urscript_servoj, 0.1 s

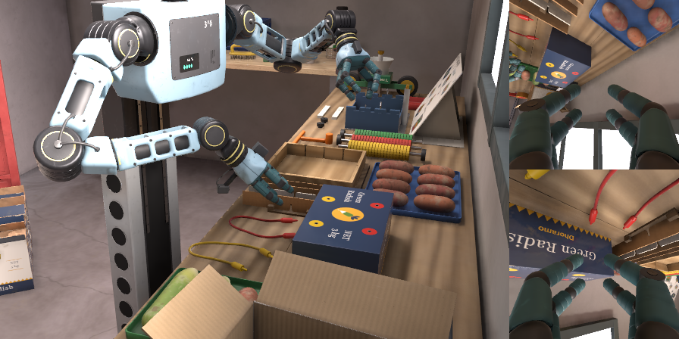R joints 5 50 -40 132 -148 50 102, 406 -77 126, 50 53 -69, -73 68 0, 25, tips 19 -21 131, 19 20 131, -19 20 131, -19 -20 131. L joints 6 61 6 131 -103 73 87, 467 235 306, 54 -46 -71, 65 76 0, 32, tips 19 24 131, 19 -24 131, -19 -24 131, -19 24 131. Torso joints 765. Base. Camera 973 -1091 635, -50 79 -37, 85 53 0
servoj([0.0869, 0.8791, -0.7034, 2.3036, -2.5882, 0.8709, 1.7733]) # right
rq_move(199) # right
set_thumb([0.019, -0.021, 0.131]) # right
set_index([0.019, 0.020, 0.131]) # right
set_middle([-0.019, 0.020, 0.131]) # right
set_ring([-0.019, -0.020, 0.131]) # right
servoj([0.1097, 1.0640, 0.1063, 2.2803, -1.7963, 1.2723, 1.5175]) # left
rq_move(181) # left
set_thumb([0.019, 0.024, 0.131]) # left
set_index([0.019, -0.024, 0.131]) # left
set_middle([-0.019, -0.024, 0.131]) # left
set_ring([-0.019, 0.024, 0.131]) # left
set_torso([0.765])
set_base([0.000, 0.000, 0.0000])

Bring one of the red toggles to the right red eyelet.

servoj([0.0499, 0.8219, -0.7613, 2.1587, -2.6571, 0.7276, 1.7298]) # right
rq_move(192) # right
set_thumb([0.019, -0.022, 0.131]) # right
set_index([0.019, 0.022, 0.131]) # right
set_middle([-0.019, 0.022, 0.131]) # right
set_ring([-0.019, -0.022, 0.131]) # right
servoj([0.1118, 1.0643, 0.1041, 2.2791, -1.7969, 1.2720, 1.5178]) # left
rq_move(180) # left
set_thumb([0.019, 0.025, 0.131]) # left
set_index([0.019, -0.024, 0.132]) # left
set_middle([-0.019, -0.024, 0.132]) # left
set_ring([-0.019, 0.024, 0.132]) # left
